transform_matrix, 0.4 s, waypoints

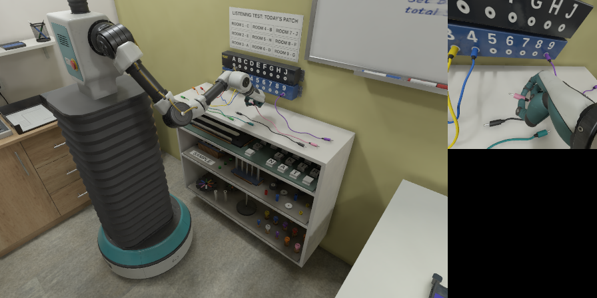R 536 -395 916, 17 33 -93, 87 -49 -1, 0, tips 18 35 106, 19 55 108, 6 45 62, -10 43 55, -22 42 50. Base. Camera -459 -1155 1549, 58 57 -58, 68 -73 -3
matrix: 0.456 0.874 0.168 0.536 0.811 -0.486 0.325 -0.395 0.366 -0.012 -0.931 0.916; gripper: 0.000; thumb: 0.018 0.035 0.106; index: 0.019 0.055 0.108; middle: 0.006 0.045 0.062; ring: -0.010 0.043 0.055; little: -0.022 0.042 0.050
base: 0.000 0.000 0.000

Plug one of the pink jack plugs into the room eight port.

matrix: 0.713 0.624 0.319 0.568 0.590 -0.781 0.207 -0.409 0.378 0.041 -0.925 0.958; thumb: 0.020 0.055 0.094; index: 0.023 0.036 0.094; middle: 0.006 0.045 0.063; ring: -0.011 0.044 0.055
